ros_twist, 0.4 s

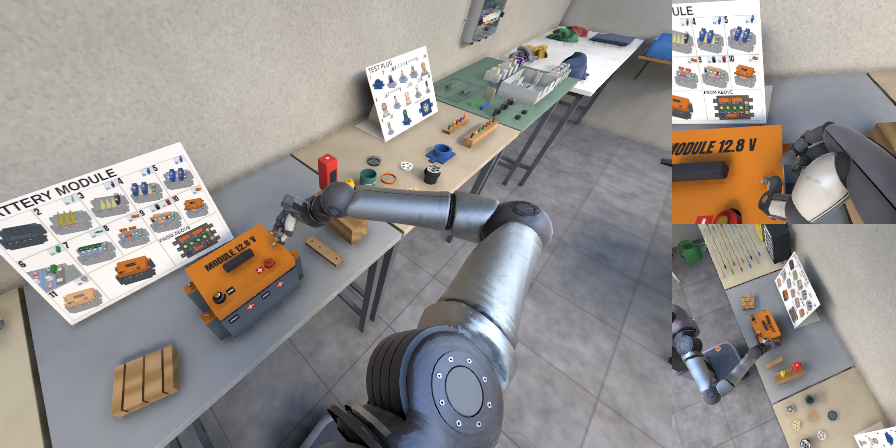R 465 -256 157, 18 71 -68, 85 -46 -25, 9, tips 15 24 90, 15 55 92, 5 36 62, -8 34 55. Base. Head -48 49. Camera 102 -61 644, 44 -49 -75, -75 -66 0

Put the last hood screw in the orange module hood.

twist: {linear: {x: 0.003, y: -0.009, z: 0.000}, angular: {x: 0.49, y: -0.49, z: 0.48}}
gripper: {position: 0.008}
thumb: {thumb_x: 0.000, thumb_y: 0.000, thumb_z: 0.000}
index: {index_x: 0.000, index_y: 0.000, index_z: 0.000}
middle: {middle_x: 0.000, middle_y: 0.000, middle_z: 0.000}
ring: {ring_x: 0.000, ring_y: 0.000, ring_z: 0.000}
cmd_vel: {linear: {x: 0.000, y: 0.000}, angular: {z: 0.000}}
head: {pan: 0.00, tilt: 0.00}
